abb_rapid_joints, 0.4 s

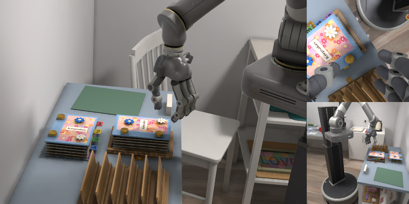R joints -105 40 -66 130 40 56 169, 313 302 170, -4 1 -100, -100 5 4, 64, tips 0 -44 176, 30 43 178, 0 43 178, -30 44 179. Torso joints 831. Base. Camera -428 1441 866, 51 -73 -45, -79 -60 7
MoveAbsJ [-105.4,39.8,-65.9,130.2,40.1,56.3,168.8], vmax, fine, tool0;
g_MoveTo 64.4;
Set_thumb [0.0,-44.5,176.0];
Set_index [30.3,43.2,178.5];
Set_middle [0.0,43.2,178.3];
Set_ring [-30.3,43.5,178.6];
Set_torso [830.7];
Set_base [0.0,0.0,0.0];

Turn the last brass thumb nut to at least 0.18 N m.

MoveAbsJ [-111.8,35.2,-71.5,133.1,34.4,56.8,172.8], vmax, fine, tool0;
g_MoveTo 70.0;
Set_thumb [0.0,-47.9,176.0];
Set_index [30.3,45.7,178.5];
Set_middle [0.0,45.5,178.2];
Set_ring [-30.3,45.9,178.6];
Set_base [0.2,0.0,0.0];
